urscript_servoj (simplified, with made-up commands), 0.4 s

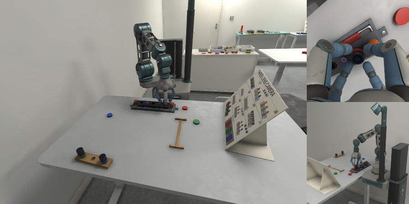R joints 65 -108 -3 130 0 53 30, 330 36 68, 0 0 -100, 97 23 0, 40, tips 0 -29 157, 29 0 157, 0 29 157, -29 0 157. Torso joints 578. Base. Camera 1165 189 568, -82 -23 -52, -23 97 -7
servoj([1.1276, -1.8829, -0.0573, 2.2764, 0.0022, 0.9182, 0.5258])
rq_move(192)
set_thumb([0.000, -0.029, 0.157])
set_index([0.029, 0.000, 0.157])
set_middle([0.000, 0.029, 0.157])
set_ring([-0.029, 0.000, 0.157])
set_torso([0.578])
set_base([0.000, 0.000, 0.0000])

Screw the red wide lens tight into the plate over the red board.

servoj([1.0316, -1.8082, -0.1103, 2.3332, 0.0076, 0.9185, -0.3461])
